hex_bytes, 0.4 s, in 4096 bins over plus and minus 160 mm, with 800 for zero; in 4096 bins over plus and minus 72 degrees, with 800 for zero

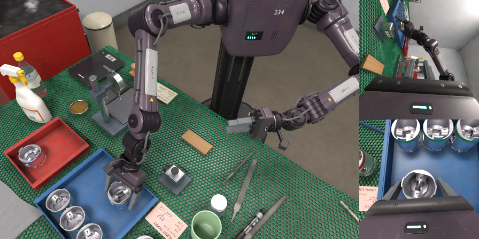R -185 822 325, -31 84 -44, -81 0 58, 94. L 170 666 493, -99 0 -15, 0 -100 0, 23. Camera 852, 1 79 62, 100 -1 0

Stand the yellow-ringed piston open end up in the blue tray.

8827FD62780080080025D7FF800801800800800CB6
